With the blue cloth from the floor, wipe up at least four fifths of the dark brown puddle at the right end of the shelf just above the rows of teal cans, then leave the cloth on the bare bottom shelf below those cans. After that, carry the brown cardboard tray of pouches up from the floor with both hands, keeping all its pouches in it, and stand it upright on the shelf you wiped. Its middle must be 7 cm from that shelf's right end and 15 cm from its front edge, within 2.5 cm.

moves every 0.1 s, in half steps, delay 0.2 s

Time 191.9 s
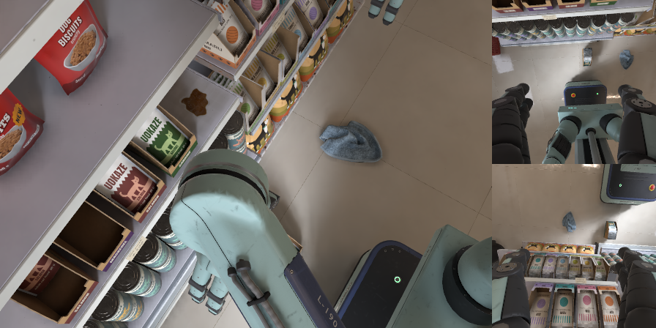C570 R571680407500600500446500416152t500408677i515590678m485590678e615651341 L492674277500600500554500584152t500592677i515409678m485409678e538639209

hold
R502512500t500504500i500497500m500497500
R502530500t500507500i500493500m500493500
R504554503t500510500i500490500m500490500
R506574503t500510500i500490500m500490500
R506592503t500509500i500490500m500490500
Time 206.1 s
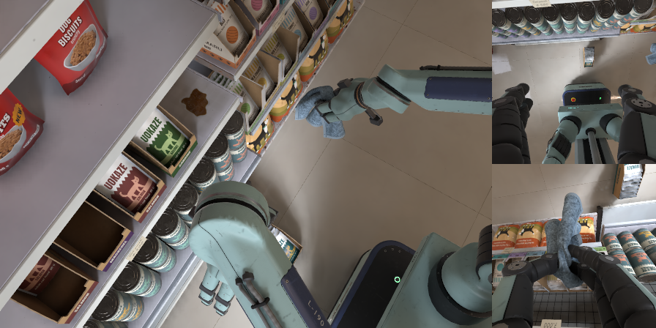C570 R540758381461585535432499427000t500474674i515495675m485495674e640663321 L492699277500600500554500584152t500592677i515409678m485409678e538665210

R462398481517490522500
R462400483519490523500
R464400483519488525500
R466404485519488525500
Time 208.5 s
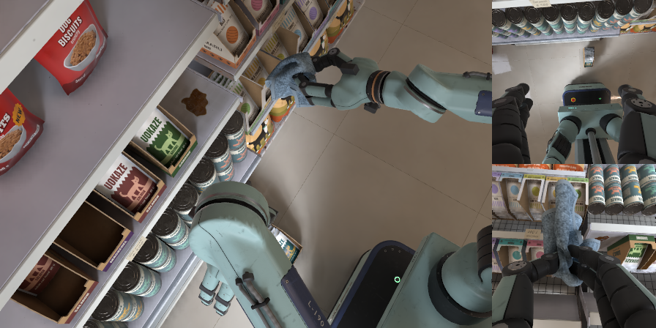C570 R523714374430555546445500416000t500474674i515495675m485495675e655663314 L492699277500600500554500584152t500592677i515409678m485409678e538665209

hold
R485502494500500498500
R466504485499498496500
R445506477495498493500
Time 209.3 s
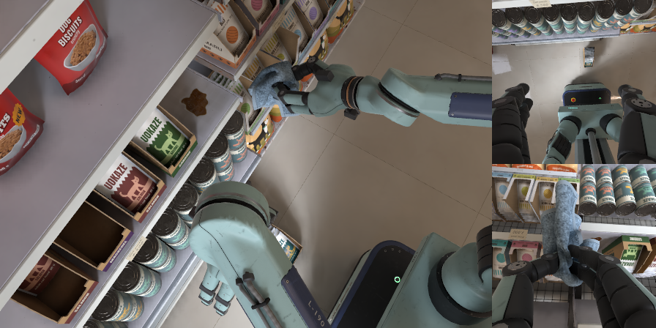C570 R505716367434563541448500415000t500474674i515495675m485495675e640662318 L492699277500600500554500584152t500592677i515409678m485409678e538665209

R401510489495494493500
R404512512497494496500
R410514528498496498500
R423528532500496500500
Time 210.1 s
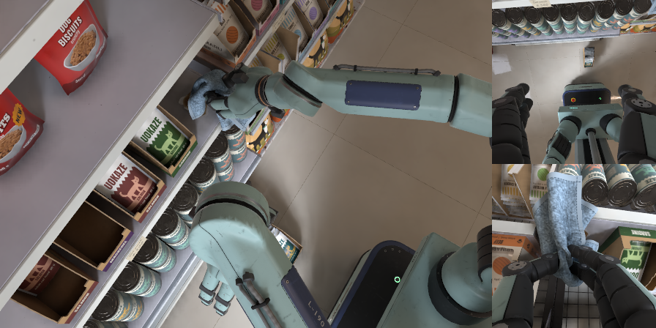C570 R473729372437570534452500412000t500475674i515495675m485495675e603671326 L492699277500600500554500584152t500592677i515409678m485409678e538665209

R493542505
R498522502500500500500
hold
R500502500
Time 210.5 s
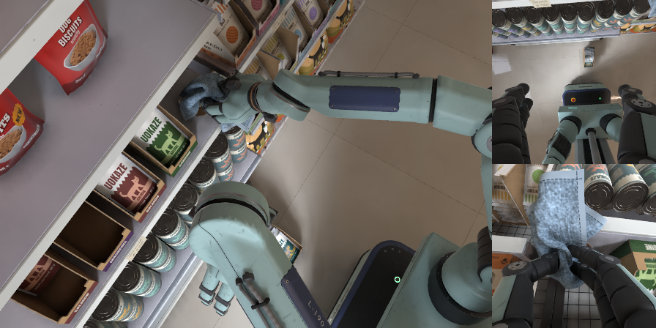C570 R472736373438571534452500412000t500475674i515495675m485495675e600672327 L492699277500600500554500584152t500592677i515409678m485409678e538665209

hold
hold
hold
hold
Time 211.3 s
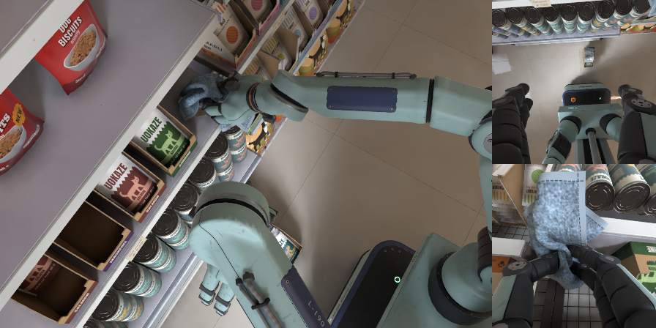C570 R470737374438571534452500412000t500475674i515495675m485495675e598673328 L492699277500600500554500584152t500592677i515409678m485409678e538665209

R458504527
R458502527
R458504527
R458504527
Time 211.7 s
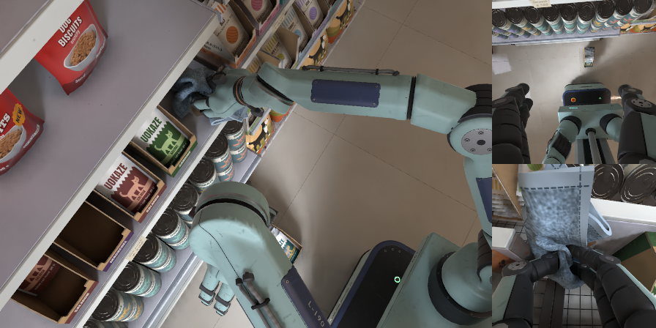C570 R462737379438571534452500412000t500475674i515495675m485495675e591679330 L492699277500600500554500584152t500592677i515409678m485409678e538665209

R458502527
R458504525
R462504509
R471504490
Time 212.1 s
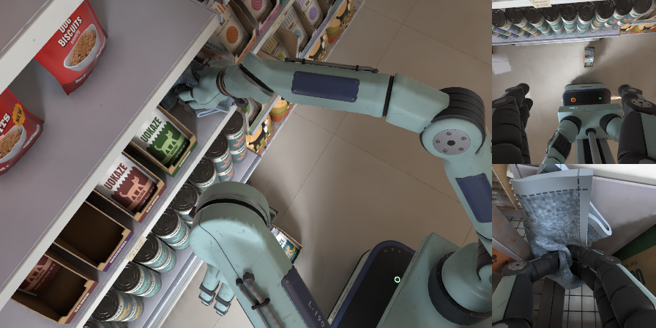C570 R453737384438571534452500412000t500475674i515495675m485495675e582686333 L492699277500600500554500584152t500592677i515409678m485409678e538665209

R491504475
R512502469
R530502470
R538502473
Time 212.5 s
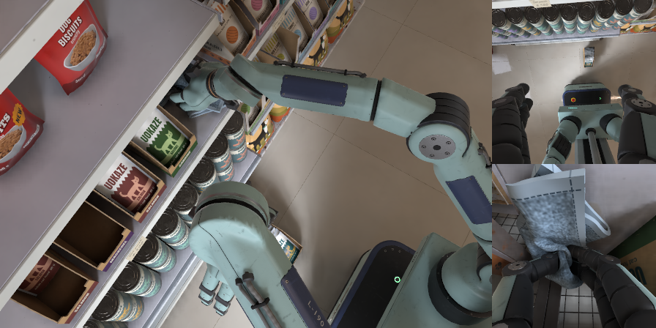C570 R453737379438571534452500412000t500475674i515495675m485495675e580685331 L492699277500600500554500584152t500592677i515409678m485409678e538665209

R542502473
R542504473
R542502473
R542502473
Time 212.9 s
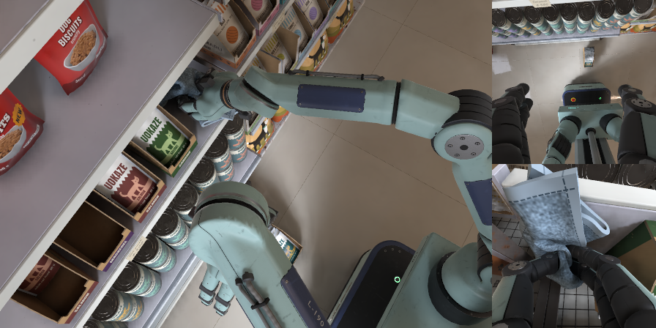C570 R460737374438570534452500412000t500475674i515495675m485495675e589678328 L492699277500600500554500584152t500592677i515409678m485409678e538665209

R538502475
R533502480
R520502488
R509502495
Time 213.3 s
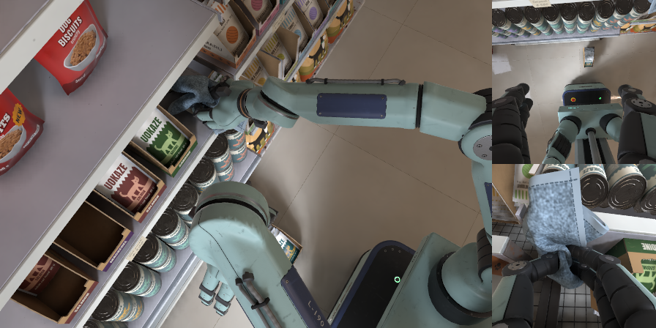C570 R469737369438570534452500412000t500475674i515495675m485495675e597673326 L492699277500600500554500584152t500592677i515409678m485409678e538665209

hold
hold
hold
R504486497500500500500
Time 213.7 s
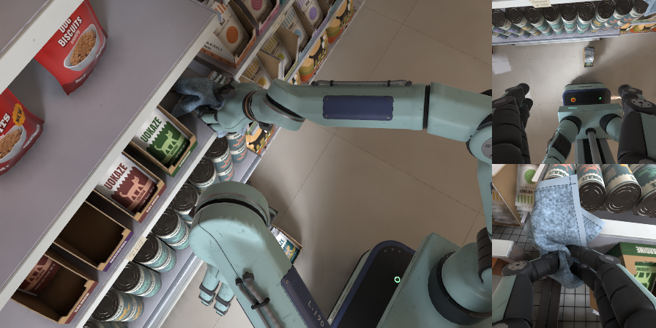C570 R469737369438571534452500412000t500475674i515495675m485495675e598672325 L492699277500600500554500584152t500592677i515409678m485409678e538665209

R511470491502500502500
R522448485503502504500
R537438483503504504500
R557438479503508506500
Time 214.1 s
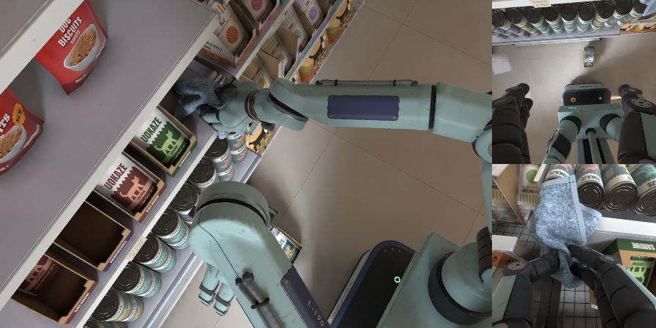C570 R472731367437569535451500413000t500475674i515495675m485495675e602670324 L492699277500600500554500584152t500592677i515409678m485409678e538665209

R575448480507514509500
R587462481509516511500
R595476486507518511500
R599488497507518509500
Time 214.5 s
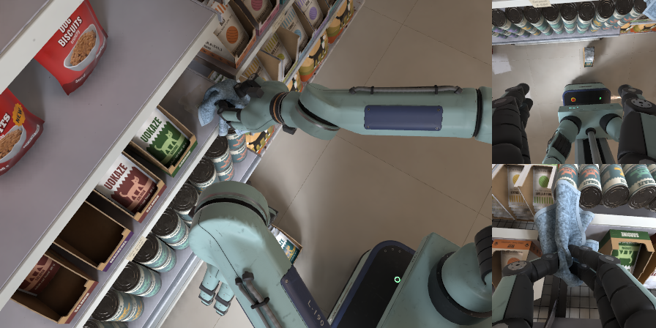C570 R487720363436563543444500417000t500475674i515495675m485495675e618663318 L492699277500600500554500584152t500592677i515409678m485409678e538665210

R598492505507518507500
R589498512505516505500
R579500512503514504500
R563502512504512503500t500514495
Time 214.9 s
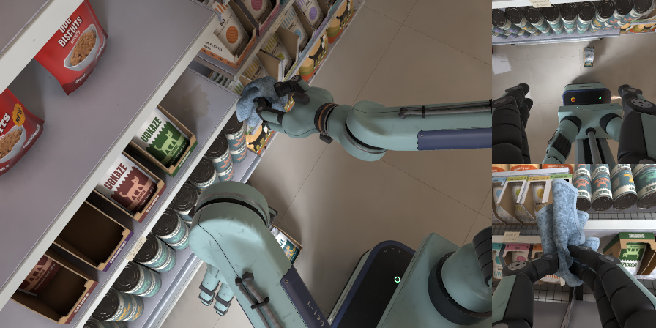C570 R509718364438556555434500425000t500475674i515495675m485495675e637661316 L492699277500600500554500584152t500592677i515409678m485409678e538665210

R545500508502510502500
R522500503
R508500501
hold
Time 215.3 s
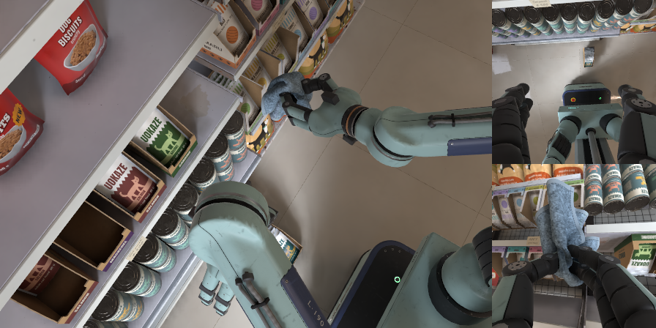C570 R518718365440555559430499429000t500475674i515495675m485495675e646662316 L492699277500600500554500584152t500592677i515409678m485409678e538665209

hold
hold
hold
hold
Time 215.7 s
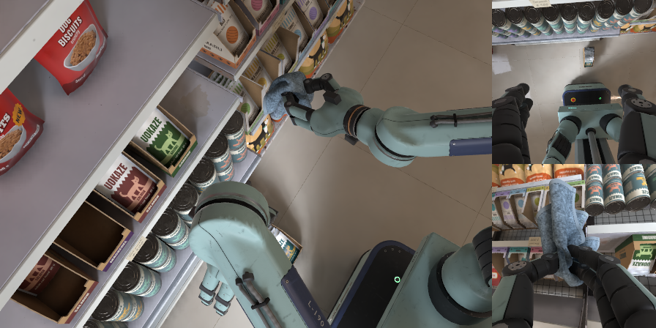C570 R518718366440555559430500429000t500475674i515495675m485495675e646662316 L492699277500600500554500584152t500592677i515409678m485409678e538665209

hold
hold
hold
hold
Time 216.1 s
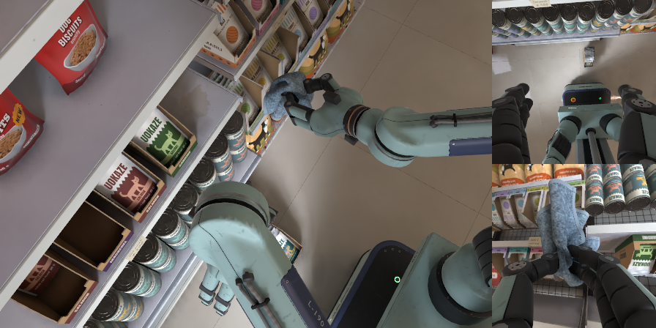C570 R518718366440555559430500429000t500475674i515495675m485495675e646662316 L492699277500600500554500584152t500592677i515409678m485409678e538665209

hold
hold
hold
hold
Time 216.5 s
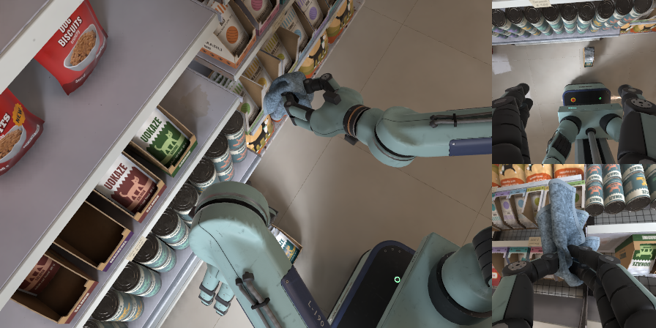C570 R518718366440555559430500429000t500475674i515495675m485495675e646662316 L492699277500600500554500584152t500592677i515409678m485409678e538665209

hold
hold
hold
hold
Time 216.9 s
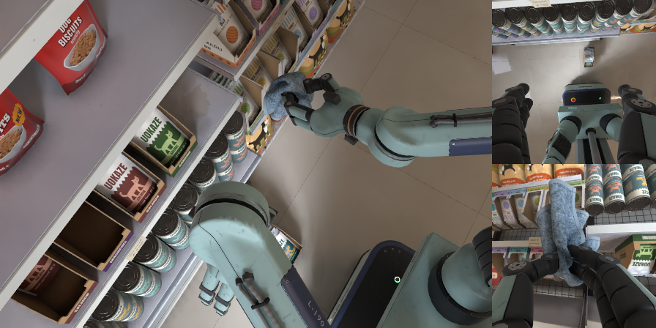C570 R518718366440555559430500429000t500475674i515495675m485495675e646662316 L492699277500600500554500584152t500592677i515409678m485409678e538665209

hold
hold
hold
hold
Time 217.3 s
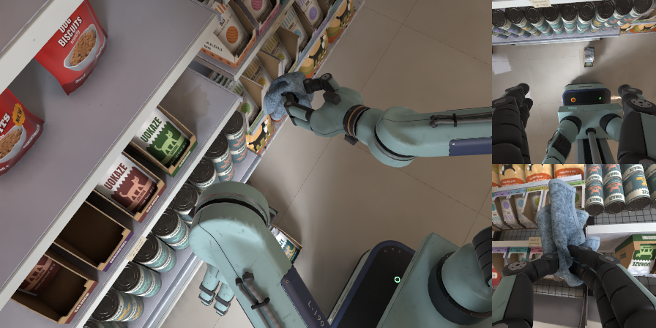C570 R518718366440555559430500429000t500475674i515495675m485495675e646662316 L492699277500600500554500584152t500592677i515409678m485409678e538665209

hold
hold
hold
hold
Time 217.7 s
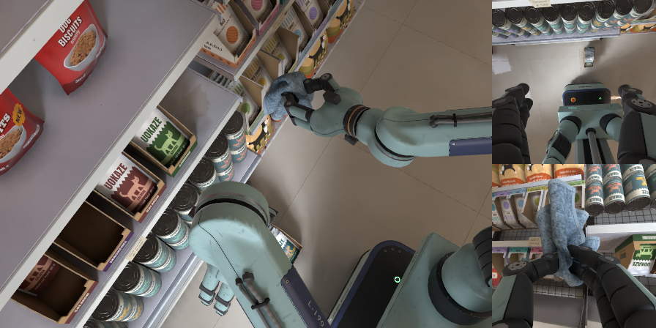C570 R518718366440555559430500429000t500475674i515495675m485495675e646662316 L492699277500600500554500584152t500592677i515409678m485409678e538665209

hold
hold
R501514494499496496500
R500534488497490492500
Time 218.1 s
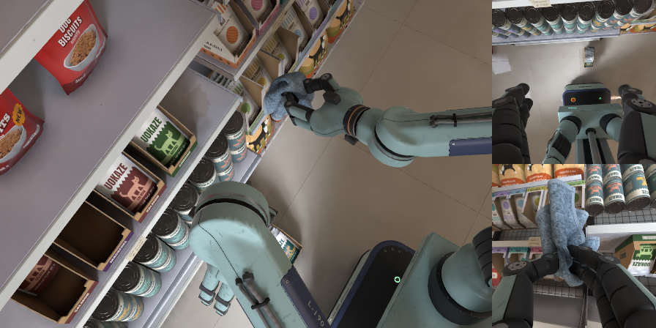C570 R518718365440555558430500429000t500475674i515495675m485495675e646662316 L492699277500600500554500584152t500592677i515409678m485409678e538665209

R500554482494482487500
R501568476490478483500
R502580470489474478500
R500586468487472478500
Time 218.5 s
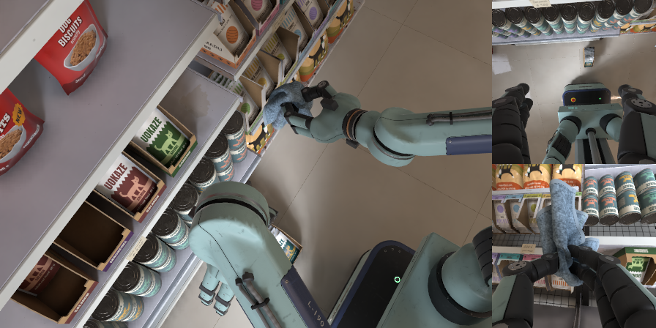C570 R518731361440564547440503420000t500475674i515495675m485495675e645662316 L492699277500600500554500584152t500592677i515409678m485409678e538665209

R500588468487472478500
R500590468487472478500
R498596467489472478500
R496600467490472481500
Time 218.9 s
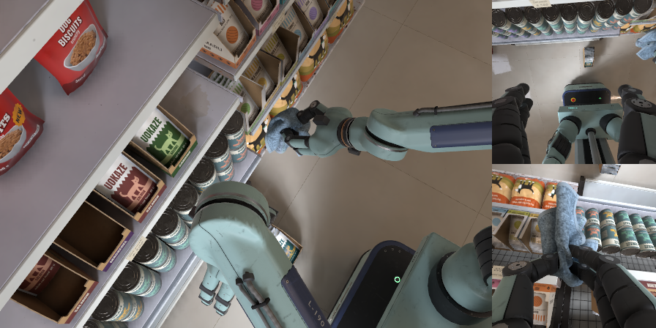C570 R518748354443576531456503410000t500475674i515495675m485495675e638662317 L492699277500600500554500584152t500592677i515409678m485409678e538665209

R494604467490474485500
R494604467491478489500
R494604469495482493500
R492604471496484497500
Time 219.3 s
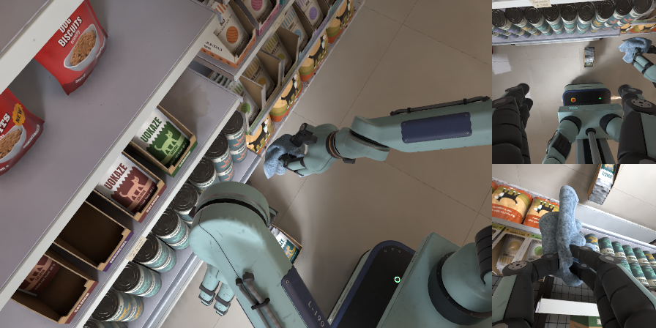C570 R517771347448584516474501404000t500475674i515495675m485495674e626664321 L492699277500600500554500584152t500592677i515409678m485409678e538665209

R490606472496486501500
R490606472497488504500i500491495
R488606472499492506500
R487606474501494510500e377532470
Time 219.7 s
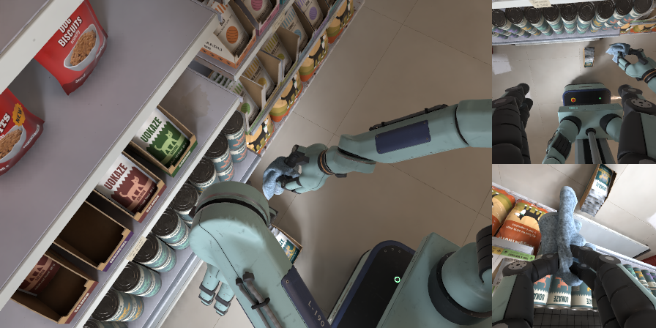C570 R514796340446584507485499401000t500475674i515496675m485495674e609668324 L492699277500600500554500584152t500592677i515409678m485409678e538665209

R487606476503494510500e378548478
R486606480503494510500e381562486
R487606476502494512500e382576493
R485606476502494512500
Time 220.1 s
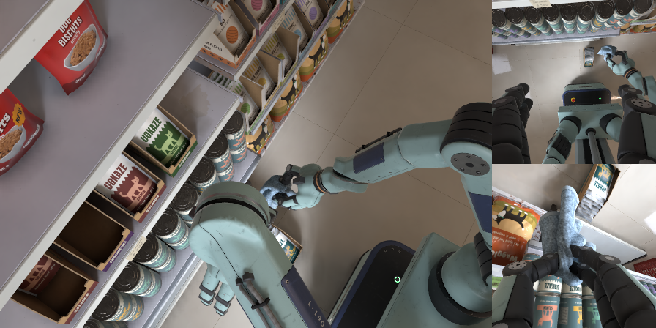C570 R511816335441581506489499401000t500475674i515496675m485495675e583678319 L492699277500600500554500584152t500592677i515409678m485409678e538665209

R483606478502494512500
R476606481502494512500
R463602487502496514500
R448596495502498514500
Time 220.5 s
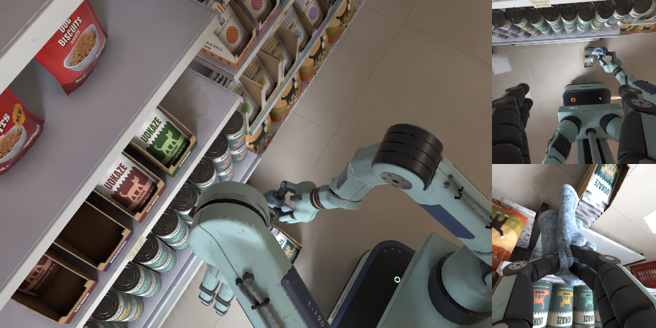C570 R507839331434575504493500400000t500475674i515496675m485495675e561698320 L492699277500600500554500584152t500592677i515409678m485409678e538665209

R432582509500500516500
R419568520502500518500
R410552528502502518500
R405540534502504516500
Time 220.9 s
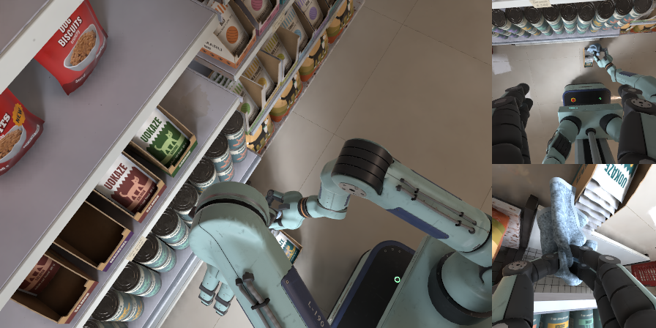C570 R494857332426567504494500400000t500475674i515496675m485495675e549721324 L492699277500600500554500584152t500592677i515409678m485409678e538665209

R400532537502504516500
R400530537502504516500
R400530539502504516500
R400530539502506516500
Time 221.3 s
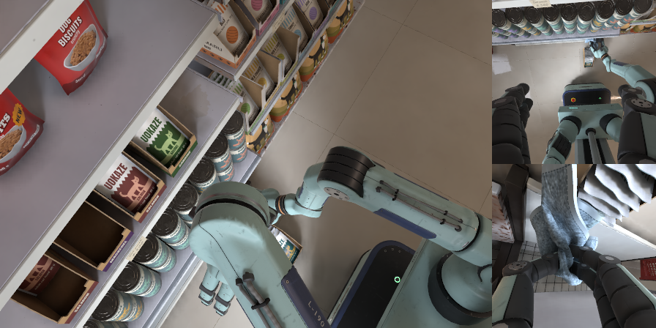C570 R470866341418557507492501400000t500475674i515495675m485495675e544737326 L492699277500600500554500584152t500592677i515409678m485409678e538665209

R398530539502506516500
R400528539502504516500
R413532535500504514500
R423536530501504510500
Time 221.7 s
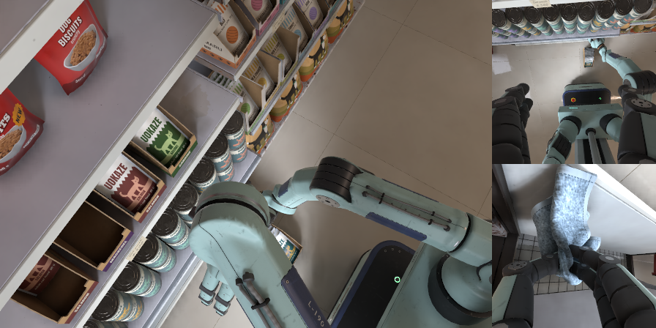C570 R452872348413549510489500401000t500475674i515495675m485495675e542756327 L492699277500600500554500584152t500592677i515409678m485409678e538665209

R436546524501504506500
R451554520
R466552516500502500500
R474544511500502498500
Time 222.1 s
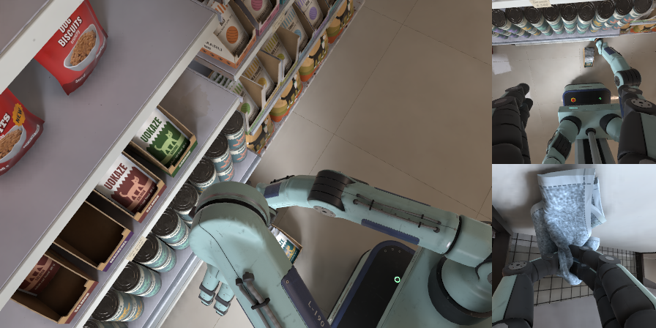C570 R438884353411544511487500401000t500475674i515495675m485495675e544777325 L492699277500600500554500584152t500592677i515409678m485409678e538665209

R485528506
hold
R497498504500500500500
hold
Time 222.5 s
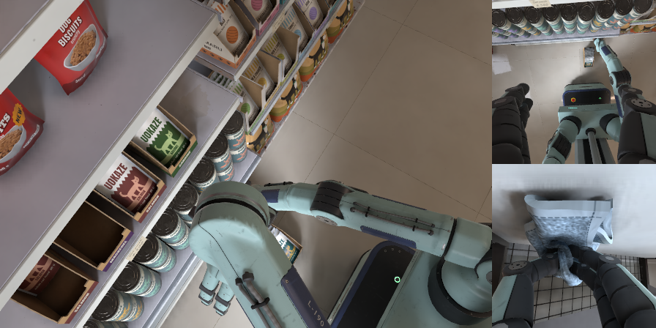C570 R435889354412545512487500401000t500475674i515495675m485495675e546787323 L492699277500600500554500584152t500592677i515409678m485409678e538665209

hold
hold
hold
hold
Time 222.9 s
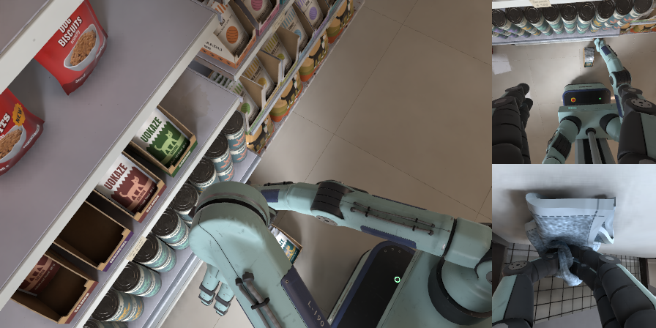C570 R435889354412545512487500401000t500475674i515495675m485495675e546787323 L492699277500600500554500584152t500592677i515409678m485409678e538665209

hold
hold
hold
R502498500t500510496i500497497m500497497 L496518497502496498500t500496500i500504500m500504500
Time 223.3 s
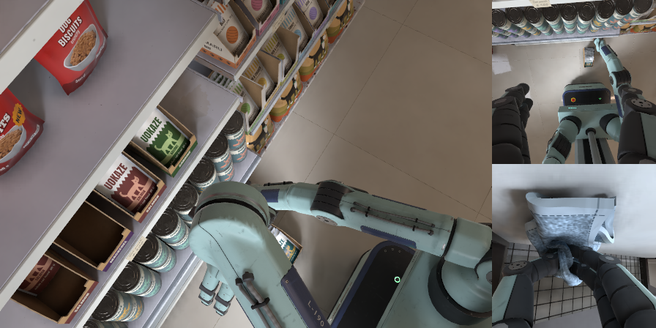C570 R435889354412545512487500401000t500475674i515495675m485495675e546787323 L492699277500600500554500584152t500592677i515409678m485409678e538665209

R506496499t500495500i500519503m500520503 L493540495504492497500t500493500i500507500m500507500
R506496499t500479502i500546504m500541504 L485562490509486495500t500490500i500510500m500510500
R506496499t500472503i500551504m500546504 L481580487511482495500t500490500i500510500m500510500
R510494497i500538501 L480594485513480494500t500491500i500510500m500510500
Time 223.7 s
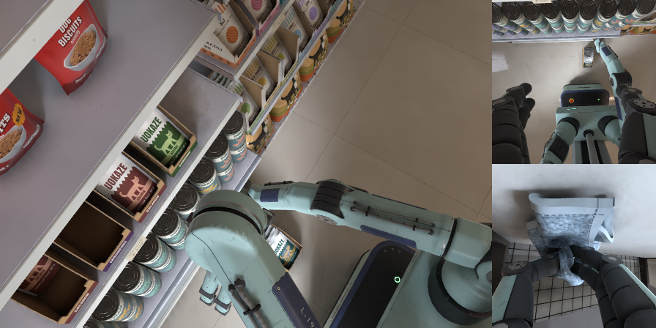C570 R436888354412545512487500401018t500470674i515511677m485511677e545786324 L491707276502600503549496587146t500585677i515417678m485417678e537664204

R517486496i500520499m500523499 L480602485513478494500t500492500i500510500m500510500
R527472497 L478604483513478494500t500494500i500511500m500511500
R537460495 L478604483515478492500t500494500i500511500m500511500
R547452494500498500500 L476606483515476492500t500494500i500511500m500511500
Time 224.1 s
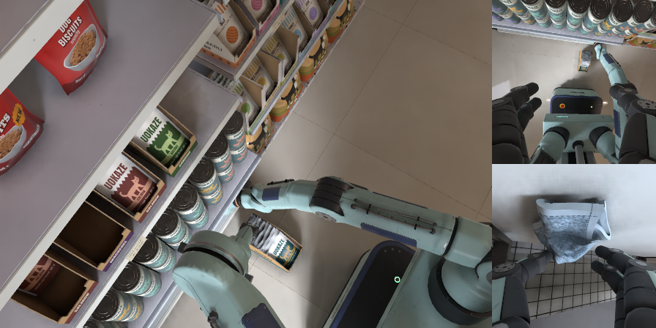C570 R441884354412545512487500401079t500448677i515550678m485549678e544779325 L486731273507599513533485593119t500573677i515431678m485431678e536664195

R557452493502496498500 L476606483515476494500t500493500i500511500m500511500
R573454495506490497500 L478606483513478494500t500492500i500511500m500511500
R588456493510486497500 L476606483513478494500t500492500i500510500m500510500
R598460495513482496500 L476606485513476494500t500491500i500504500m500504500
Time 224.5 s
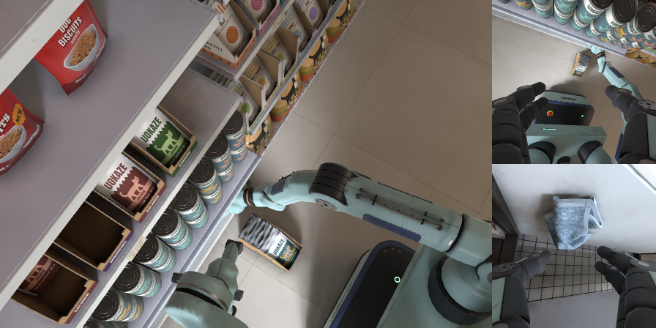C570 R455874352412546510491504400080t500448677i515551678m485551678e544761329 L481754270509597524516475595098t500565677i515444678m485444678e534665190

R602464493515480496500 L478606485515476494500t500491500i500504500m500504500
R605464496517478496500 L480606485515476494500t500491500i500502500m500502500
R607466496517478496500 L481608487513478494500t500501500i500503500m500503500
R606464494517478496500 L485610492513478494500t500494499i500509499m500509499
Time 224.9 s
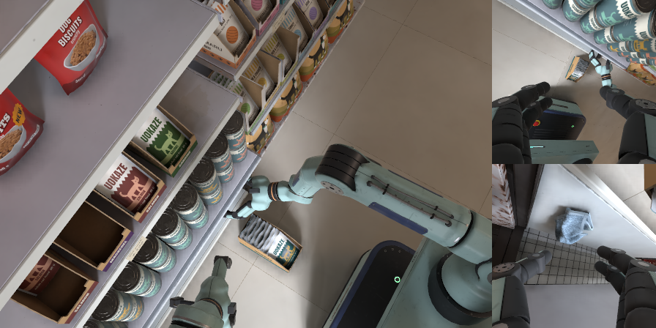C570 R474867351412548504503514401080t500448677i515551678m485551678e547747335 L477774268509594534500466594084t500556677i515449678m485449678e528667190

R604466493517476496500 L488610496513478494500t500499500i500500499m500500499
R600468495519474494500 L492610499513476494500t500497500i500501500m500501500
R590472494521470493500 L496610503513478494500t500499500i500496500m500496500
R570478493521470495500 L499606506513478494500
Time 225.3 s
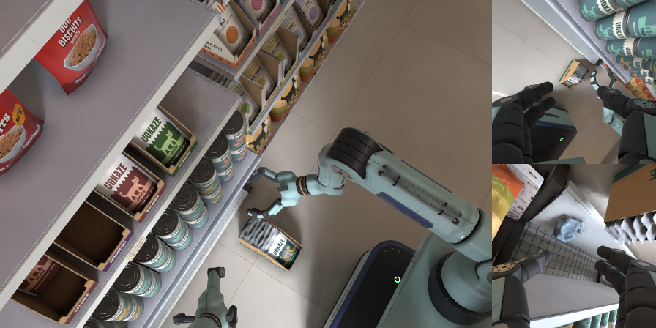C570 R498859349415552495523528407080t500448677i515551678m485551678e552736339 L475800267508589545480457588079t500553677i515452678m485452678e517674193

R553486495521472495500 L503600510513480496500i500498500m500498500
R537490497521474495500 L506592515513482496500
R525494495519474494500 L508584517511484495500
R519498496517476494500 L510580517509484495500
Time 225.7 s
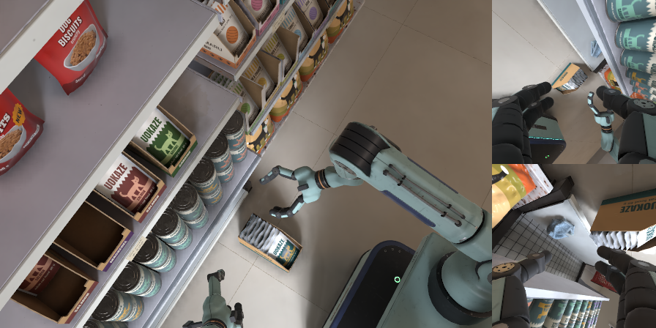C570 R509856348419557487541540418080t500448677i515551678m485551678e553731338 L476820270505585553466452581080t500552677i515450678m485450678e502687192

R519498494517478494500e485496474 L512578520508484497500
R519496494517478494500e486494472 L513578522510484497500
R517496494517478496500e487494474 L515576524511486495500
R517498496519478496500 L516576528511486495500e443640440
